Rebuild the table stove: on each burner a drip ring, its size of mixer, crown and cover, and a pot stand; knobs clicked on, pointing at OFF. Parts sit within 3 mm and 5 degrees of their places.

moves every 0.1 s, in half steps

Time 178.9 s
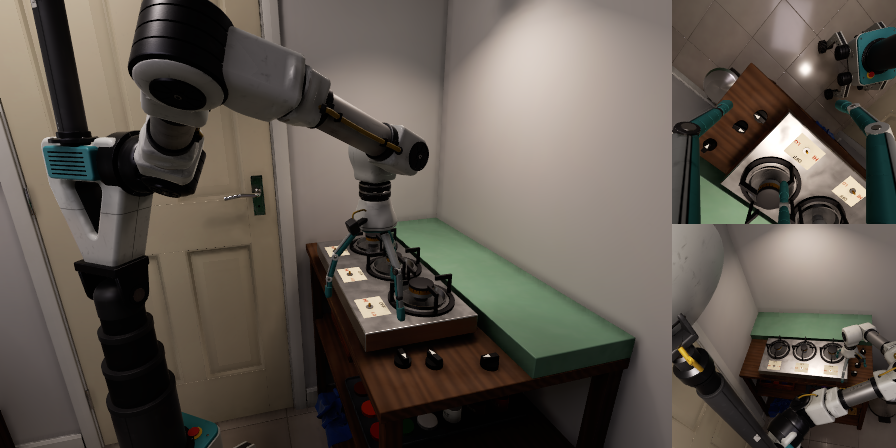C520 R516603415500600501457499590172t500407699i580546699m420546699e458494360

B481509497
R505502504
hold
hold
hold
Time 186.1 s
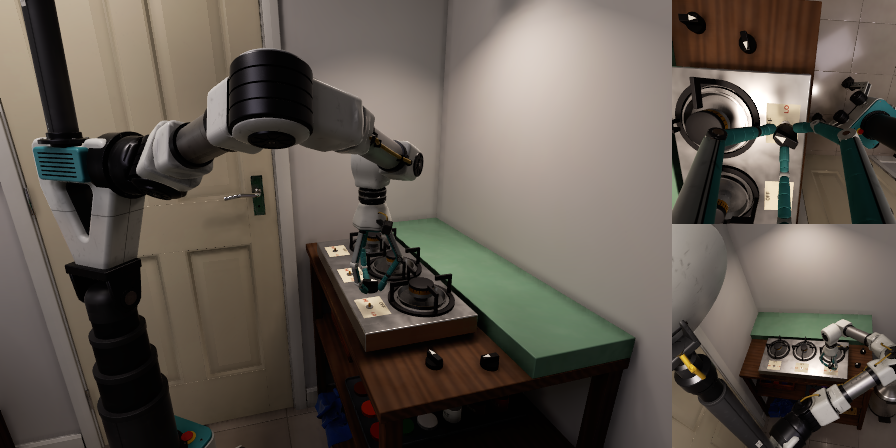C520 R519612442499600500403499525029t500480699i519511699m481511699e479507368

R496530501500496500500
R497516501
R498506499
Rm515491495
R498498499
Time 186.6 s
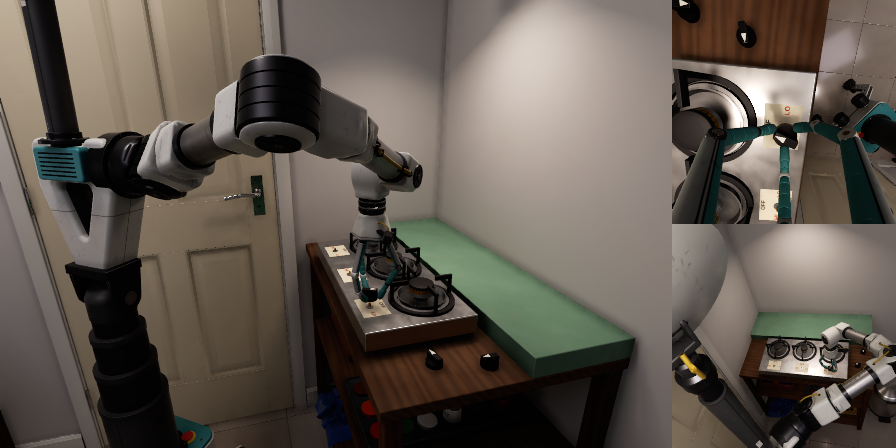C520 R518618442499600500402499522029t500481699i519510699m482512699e480508369

hold
hold
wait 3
R496500499501504498500
R494502498501506498500
R494504498
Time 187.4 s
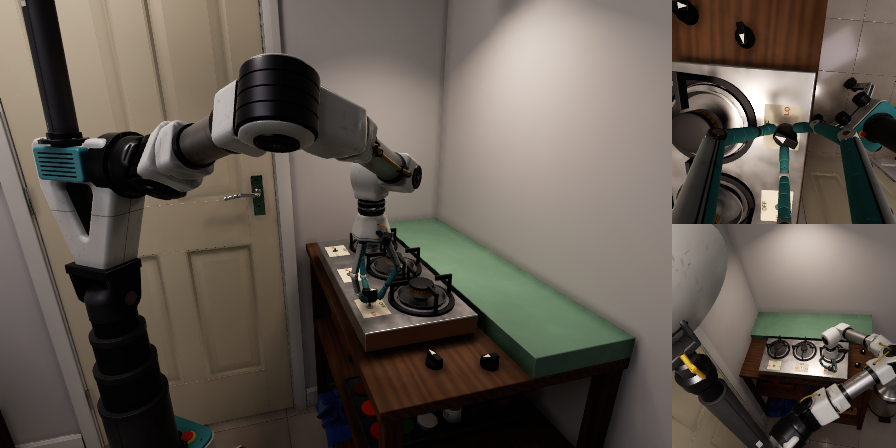C520 R518618442500600501403499524029t500480699i519510699m481511699e480508369

R494508498
R496510499
R497514501
R497516501i484493495
R497516501
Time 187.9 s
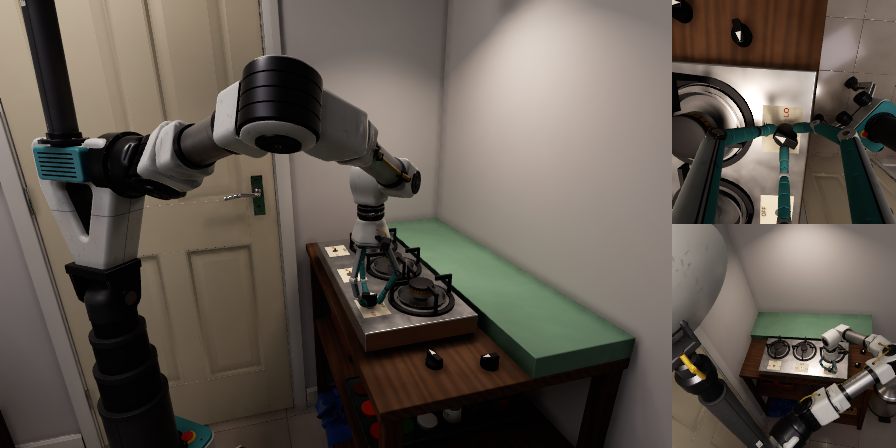C520 R518621442500600501403499524029t500481699i518511699m481511699e481509370

hold
hold
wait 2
Rt500505499i492496498m508496498
R498496499t500501500i500500501m500500501
R498494499t500499500i501500500m499500500
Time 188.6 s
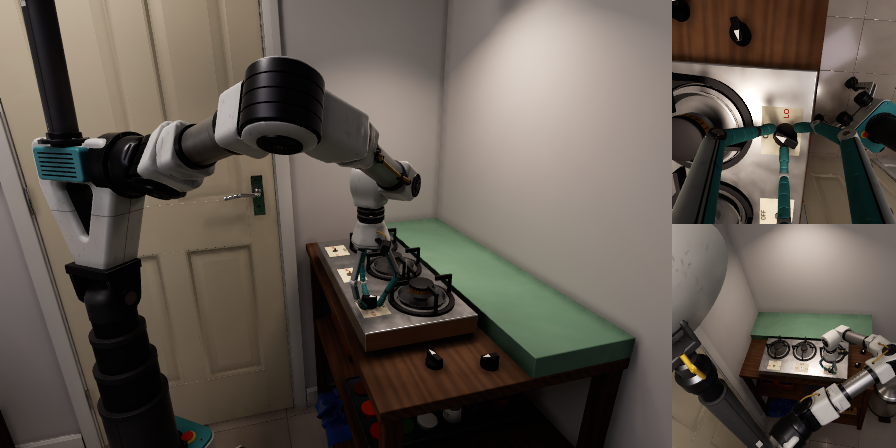C520 R518622442500600501403499524032t500480699i520512700m480512700e481509370

R496492499500506500500t500498500i501501500m499501500
R496490501500530500500t500498500i501501499m499501499e501506498
R493490502499558502500t500498500i502501500m498501500
R495492502499580502500t500494500i505502500m495502500
R496496501499586502500t500494500m496502500
